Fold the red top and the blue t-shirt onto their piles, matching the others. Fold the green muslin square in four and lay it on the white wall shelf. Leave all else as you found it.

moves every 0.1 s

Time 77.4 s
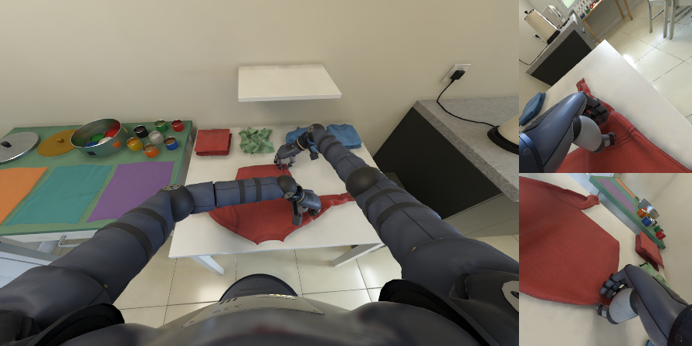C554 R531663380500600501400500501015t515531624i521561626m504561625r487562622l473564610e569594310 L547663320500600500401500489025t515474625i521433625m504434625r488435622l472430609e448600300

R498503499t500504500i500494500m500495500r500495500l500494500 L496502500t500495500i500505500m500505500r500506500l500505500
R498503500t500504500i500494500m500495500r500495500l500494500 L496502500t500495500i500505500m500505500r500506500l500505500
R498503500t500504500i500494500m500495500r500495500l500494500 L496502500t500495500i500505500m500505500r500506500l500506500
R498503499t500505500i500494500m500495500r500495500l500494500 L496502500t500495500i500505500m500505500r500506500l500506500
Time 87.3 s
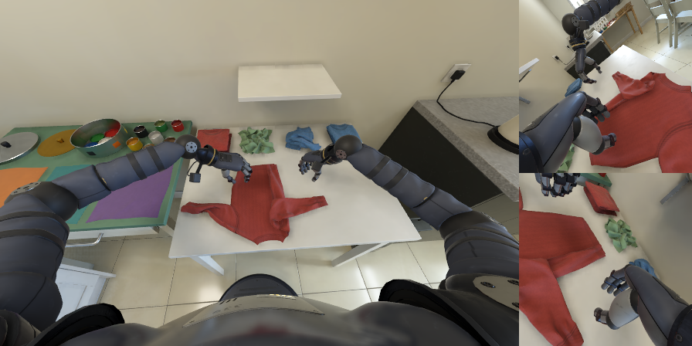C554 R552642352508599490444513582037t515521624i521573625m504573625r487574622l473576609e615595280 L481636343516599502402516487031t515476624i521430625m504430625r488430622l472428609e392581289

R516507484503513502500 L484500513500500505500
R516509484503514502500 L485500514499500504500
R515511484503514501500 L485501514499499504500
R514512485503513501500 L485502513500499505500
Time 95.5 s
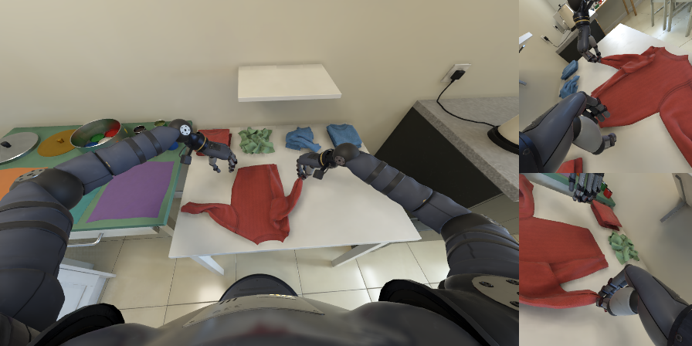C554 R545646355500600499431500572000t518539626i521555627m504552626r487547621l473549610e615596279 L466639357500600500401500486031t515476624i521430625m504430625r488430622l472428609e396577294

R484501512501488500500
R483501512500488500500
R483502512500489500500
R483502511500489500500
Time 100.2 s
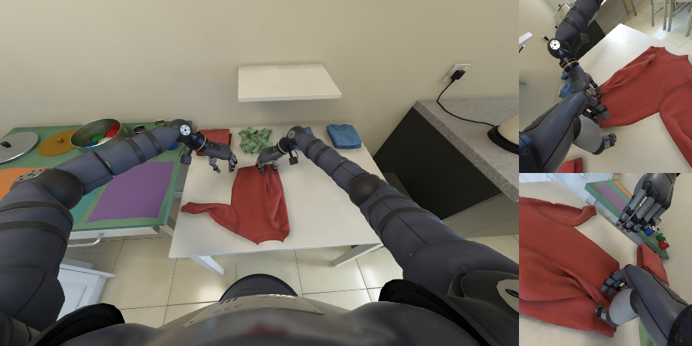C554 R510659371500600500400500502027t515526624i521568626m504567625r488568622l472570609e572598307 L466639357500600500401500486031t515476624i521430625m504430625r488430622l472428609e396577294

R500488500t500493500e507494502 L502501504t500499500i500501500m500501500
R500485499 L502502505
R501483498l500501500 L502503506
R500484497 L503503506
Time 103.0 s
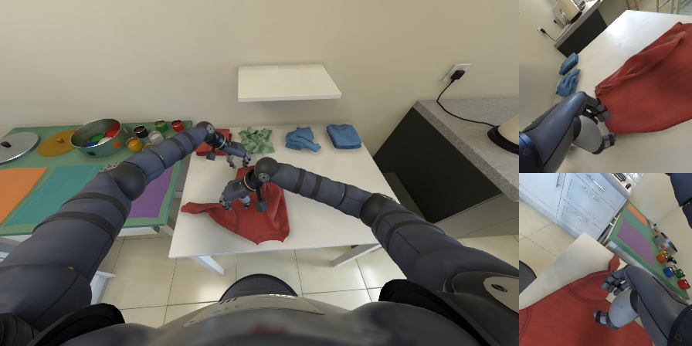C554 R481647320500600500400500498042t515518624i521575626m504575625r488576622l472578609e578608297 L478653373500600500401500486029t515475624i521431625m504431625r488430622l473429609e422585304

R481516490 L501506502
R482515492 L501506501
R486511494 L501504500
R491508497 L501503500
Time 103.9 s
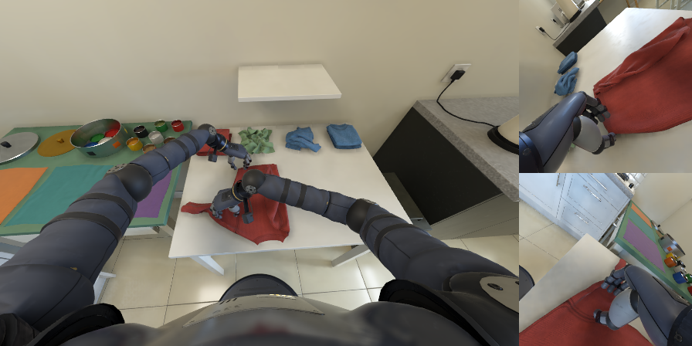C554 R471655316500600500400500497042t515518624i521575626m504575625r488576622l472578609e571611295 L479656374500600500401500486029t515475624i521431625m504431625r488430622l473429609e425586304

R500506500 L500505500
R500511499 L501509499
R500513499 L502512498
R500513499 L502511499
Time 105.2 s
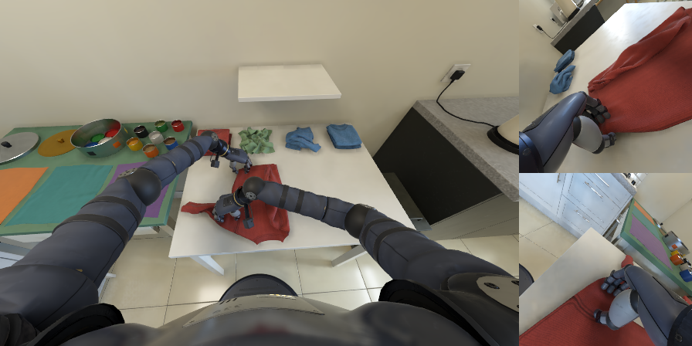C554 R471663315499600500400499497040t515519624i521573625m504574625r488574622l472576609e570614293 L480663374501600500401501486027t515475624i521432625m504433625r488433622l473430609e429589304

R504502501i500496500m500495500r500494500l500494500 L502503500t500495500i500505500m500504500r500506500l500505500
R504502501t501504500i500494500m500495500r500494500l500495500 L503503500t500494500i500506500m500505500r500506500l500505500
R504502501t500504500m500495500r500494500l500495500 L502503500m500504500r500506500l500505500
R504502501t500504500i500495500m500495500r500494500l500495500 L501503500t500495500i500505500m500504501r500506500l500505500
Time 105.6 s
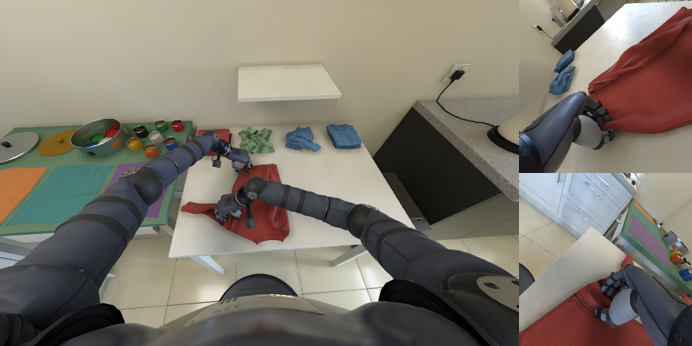C554 R472663315499600500400499497028t515524624i521567626m504567625r488566622l472569609e571614293 L481663374501600500401501486015t515468625i521439626m504439625r488440622l473437609e430589304

R504502500t500504500i500494500m500495500r500494500l500495500 L501503500t500494500i500506500m500504501r500506500l500505500
R504502500t500504500i500494500m500495500r500494500l500495500 L502503500t500494500i500506500m500504501r500506500l500505500
R504502501t500504500i500494500m500495500r500494500l501495500 L502503500t500494500i500506500m500505500r500506499l500505500
R504502501t500504500i500494500m500495500r500494500l501495500 L501503500t500494500i500506500m500505500r500506499l500505500
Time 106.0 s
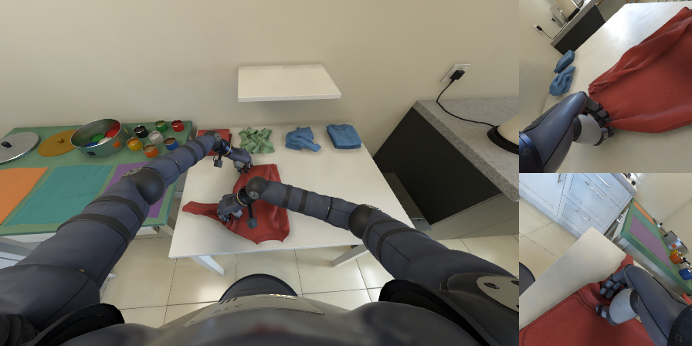C554 R473663316499600500400499497017t515529624i521561626m504562625r488559622l472562609e572614293 L482663374501600500401501486004t515463625i521445626m504445625r488448622l472443609e431589305

R504502501t500504500i500494500m500495500r500494500l500495500 L501503499t500493499i500507499m500505500r500506500l500505500
R505503501t500504500i500494500m500495500r500494499l500495500 Lt500491499i500507498m500505500l500505500
R505503501t500504500i500493499m500495500r500494499l500495500 Lt500495499m500506500r500502500l500505500
R505503501t500504500i500493499m500495500r500494500l500495500 Lt500493498i500503499m500501499
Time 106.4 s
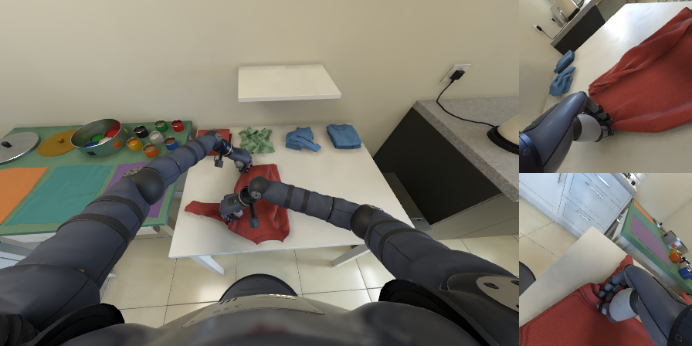C554 R475663316499600500400499497005t515535624i521553626m504555625r487551621l472556609e574614293 L483663374501600500401501486000t514464626i521448626m504449626r488453622l472450609e431589305

R504502501t500504500i500494499m500495500l500495500 L499504500t502478492i499511496m501505497
R503502501t500504500i500495499m500495500r500497500l500495500 Lt504464484i498518492m501508495
Rt500505500m500494500l500496500 Lt506456477i497523489m501512494
Rt500506500i499496499m500494500 Lt506457477
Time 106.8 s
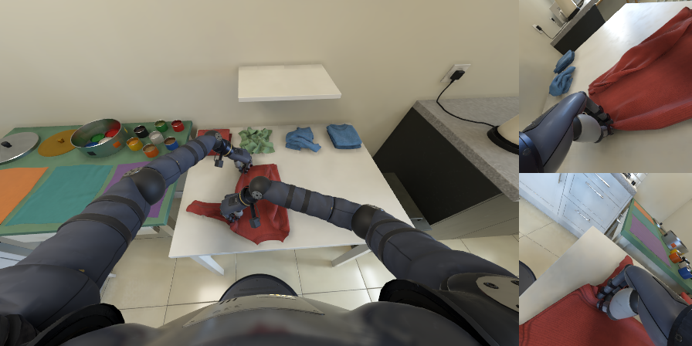C554 R476663316499600500400499497000t515536625i522551626m504551626r487547622l472550609e574613293 L483663374500600500401500486000t514462626i521449626m504448625r488453622l472451609e432589305

R502503501t500503499i499498499m500498499
Rt501519493i498489496m500494496 Li497523489
Rt503533485i498482492m501490494
Rt505542478i497479489m501487493
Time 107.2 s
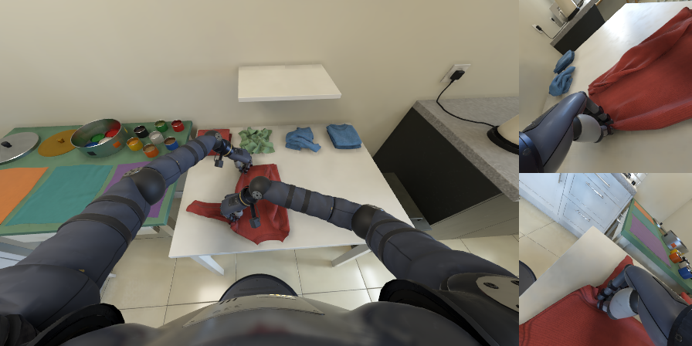C553 R476663316499600500400499497000t515536625i521548625m503550626r487547622l472549609e574613293 L483663374500600500401500486000t514462626i522449626m503448625r488453622l472451609e432589305

hold
hold
hold
R502499500 L499501500
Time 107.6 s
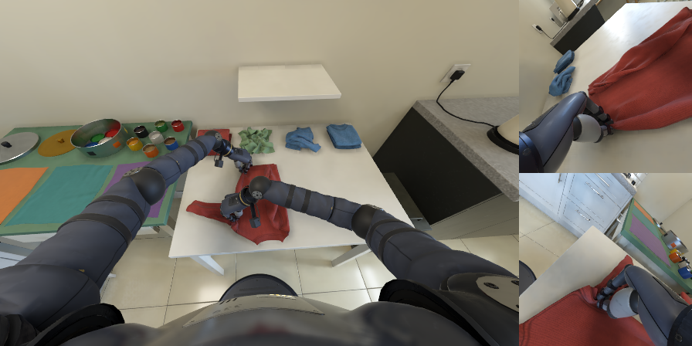C554 R476663316499600500400499497000t516537625i522548625m508550626r487547622l472549609e574613293 L483663374500600500401500486000t514462626i521449626m503449625r488453622l472451609e432589305

R503494500500500501500 L499498500500499502500
R504487501500500503500 L500495500499499503500e495492503
R505481501500500505500 L502491500499498503500
R508480500500500506500 L503489500499498504500
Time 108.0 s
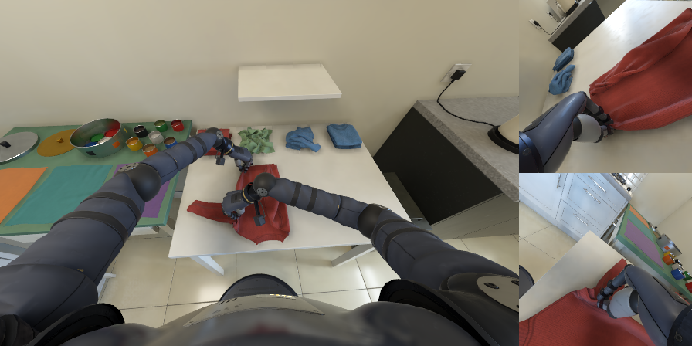C554 R478656316494600500400494497000t515537625i522548625m508550626r487547622l472549609e578612292 L483660373496600499401496484000t514462626i521449626m503448625r488453622l472451609e430586305

R510482500499500506500 L503490500500498505500
R513484500499500508500 L504492500499498506500
R516486501500500510500 L505493501499498506500
R519489502500500511500 L507495501499498506500
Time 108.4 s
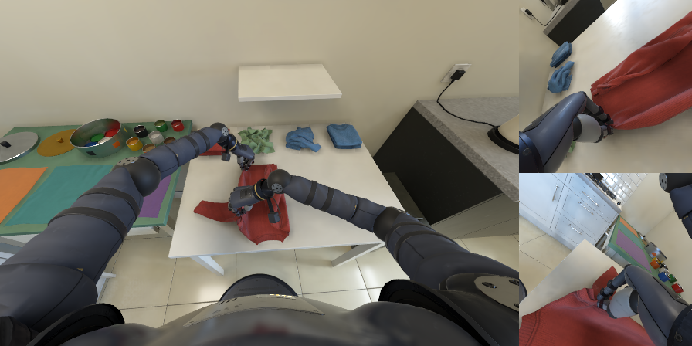C554 R483650316482598500402482497000t515537625i522548625m508550626r487547622l472549609e587611289 L485657374488599498403487481000t514462626i521449626m503448625r488453622l472451609e430583307

R520493502499500511500 L507497501499498506500
R520498501499500510500 L507498500499498506500
R519502501500500509500 L506500500499498506500
R519504501500499509500 L507501501499499506500
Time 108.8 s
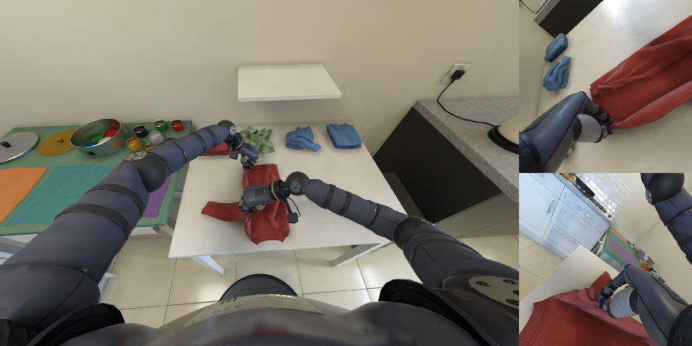C554 R491649317467595499406467497000t515537625i522548625m508550626r487547622l472549609e597610283 L487656374479598495405478479000t514462626i521449626m503448625r488453622l472451609e435581309

R518506501499499509500 L507501501499499505500
R518509501499500508500 L507502500499499505500
R517512501500500507500 L506504500498499505500
R515513501500500507500 L506504500499499505500
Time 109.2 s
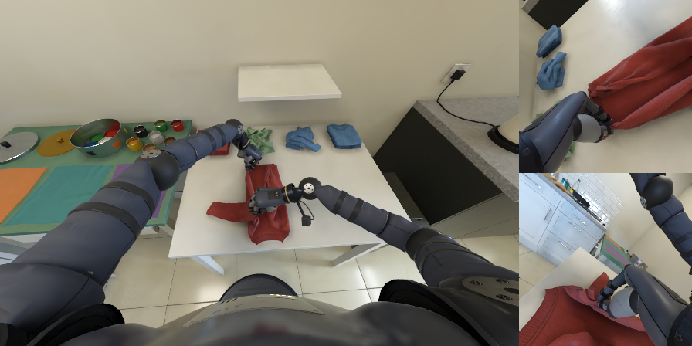C554 R498653317456590499410456497000t515537625i522547625m508550626r487547622l472549609e603611275 L490657374472596493407471478000t514462626i521449626m503448625r488453622l472451609e443580310

R514514500500500507500 L505504501499499505500
R511513500500500505500 L503504501499499504500
R507510500500500503500 L502503500500500503500
R503505500500500502500 L501502500
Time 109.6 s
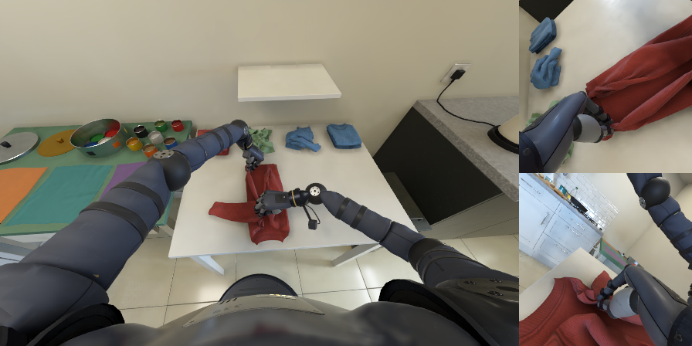C554 R502657317450587499413450497000t515537625i522547625m508550626r487547622l472549609e603613270 L491659374467594492409466477000t514462626i521449626m503448625r488453622l472451609e449580309

L500500500500500500500
hold
L500500500
hold
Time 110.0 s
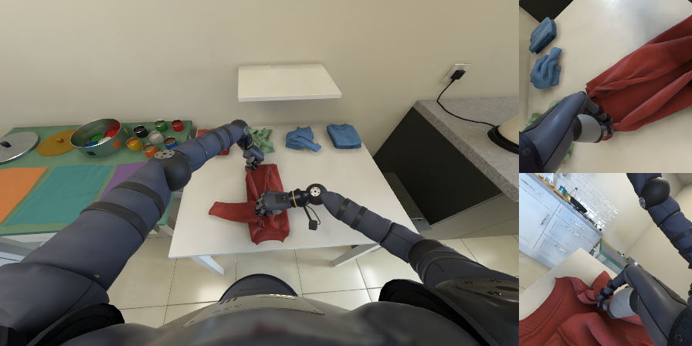C554 R502658317450586499414450497000t515537625i522547625m508550626r487547622l472549609e603614269 L491659374467594492409466477000t514462626i521449626m503448625r488453622l472451609e450580309

hold
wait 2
Rt504536482i497483492m497488494r500502500l500501500 Lt505462480i497520491m502509495r500498500l500499500
Rt502519491i498497497m496498497r500508500l500506501 Lt503480491i499504498m501500498r499492501l498492501
Rt500498498i500512501m495512500r499515501l499514501 Lt501502498i499491500m501490500r500485501l499484501
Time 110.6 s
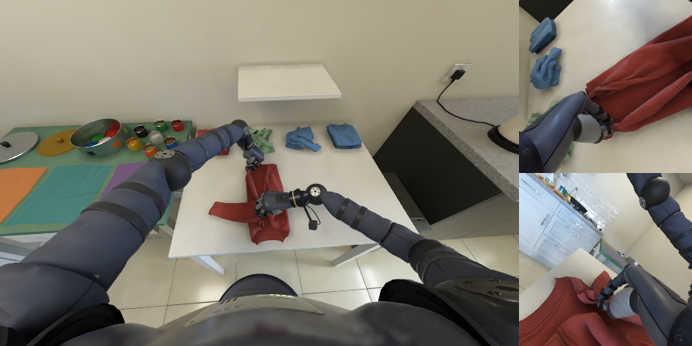C554 R502657317450586499414450497000t515538625i521549625m507552626r487551622l472553610e603614269 L491659374467594492409466477000t514461625i522447626m504446625r487449622l471447610e450580309

Rt500491499i500514500m496515499r500519501l500516500 Lt501511499i499486500m500488500r500481501l500483500
Rt501487501i500517500m498515500r500512500 Lt501514500i499486499m500488500r500488500
Rm499507500l501506499 Lt500512500i500490498m500493500r500494499
Rt500496501i500505501m500502500l501503500 Lt500504500i500497499m500498500l501498499
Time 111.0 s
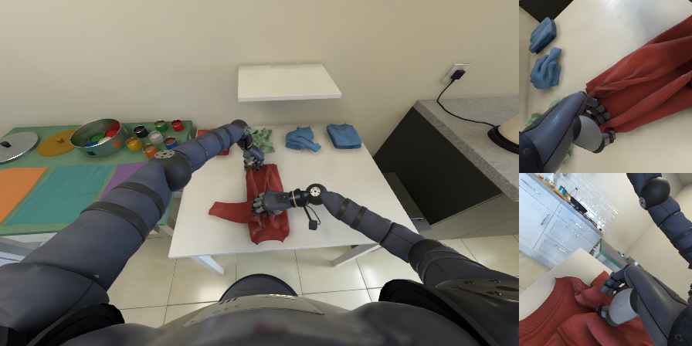C554 R502657317450586499414450497025t515527624i521567625m504567625r487566622l472567609e603614269 L491659374467594492409466477025t515473624i521433625m504433625r487434622l472432610e450580309

Li500501500
Rt500501500i500499500
L500501499t500499500
R500501500
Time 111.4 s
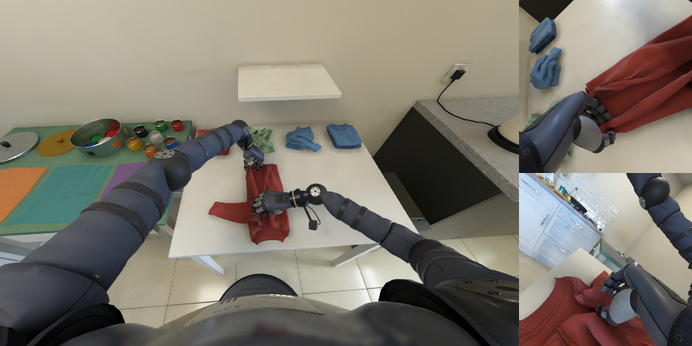C554 R502657317450586499414450497024t515528625i521566625m504566625r487566622l473568610e603614269 L491659374467594492409466477024t515473624i521434625m504434625r487434622l473432609e450580309

L499501500
hold
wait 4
R500501500
hold
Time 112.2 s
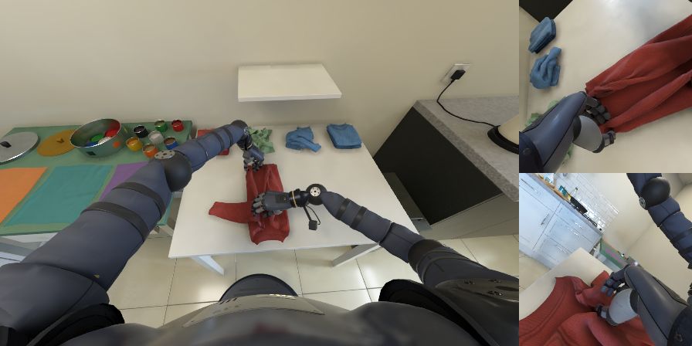C554 R502658317450586499414450497023t515528625i521566625m504566625r487566622l473568610e603614269 L491659374467594492409466477023t515472624i521434625m504434625r487434622l473432609e450580309

R500500500
hold
R500498500t500493500i500507500m500507500r500508500l500508500 L500499500t500509500i500491500m500491500r500491500l500491500
R500494500 L500496500t500512500i500488500m500488500r500489500l500489500
R500489500500500499500 L500490500r500490500
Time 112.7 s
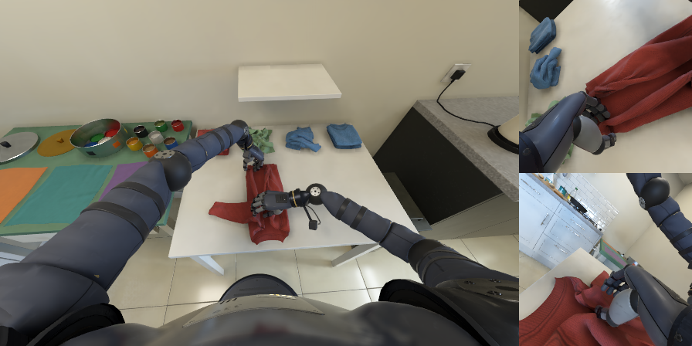C554 R502657317450586499414450497029t515525625i521569625m504569625r487570622l473572610e604613269 L491659374467594492409466477031t515476624i521430625m504430625r487429622l473427609e450580309

R500485500 L500486499500499499500l500495500
R501482499500500499500e508489507 L500483499500499498500
R502481499499500499500 L499482499
R503482499500500498500 L499483499500500499500
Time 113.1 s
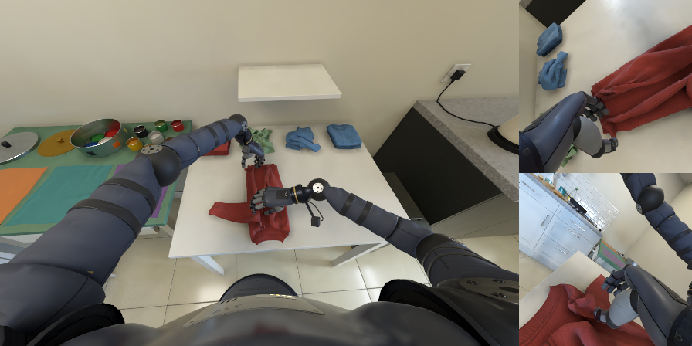C554 R503650317451587498413451497037t515521624i521573625m504573625r487574622l473576610e607610272 L491652374469595492408468476047t515484624i521422625m504422625r487422622l472420609e444577311

R503485499 L500486498500499499500
R504487499500501498500 L499488498501496498500
R504489499499502497500 L497490496502492497500e476491501
R507491498500502496500 L492492493502487497500
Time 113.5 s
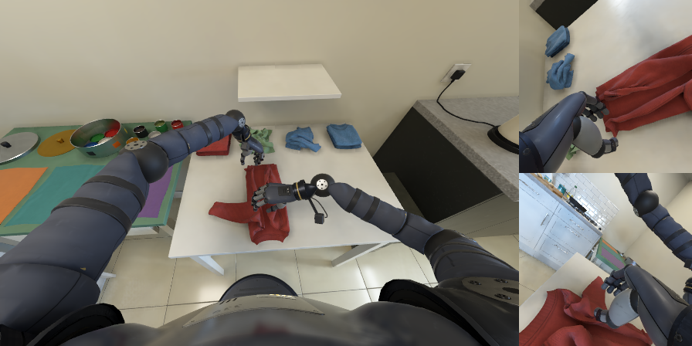C554 R504644317454589499411454499037t515521624i521573625m504573625r487574622l473576610e610606273 L490647373472596492409470470047t515484624i521422625m504422625r487422622l472420609e436574311

R510492497500503495500 L487492490502485497500
R514492496500503494500 L482492486502484496500
R517493496499503494500 L478493482502483496500
R518494496499503495500 L476494479502483496500
